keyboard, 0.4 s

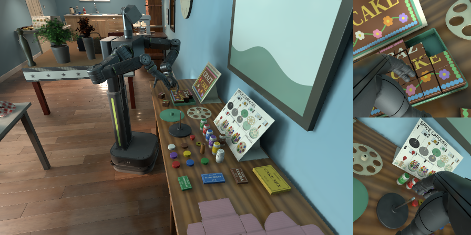R -90 518 1213, 0 100 0, 99 0 -15, 81, tips 13 -10 103, 18 89 104, 3 90 105, -11 90 102, -24 88 86. L -19 696 1568, -17 95 -27, -89 -27 -36, 63, tips 13 -1 105, 20 -77 105, 6 -76 105, -9 -34 54, -18 -33 48. Base. Camera 806, 1 53 85, 100 -2 0

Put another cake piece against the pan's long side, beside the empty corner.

L> a73 f28 w49 i13 q16 j10 ring 0 0 2
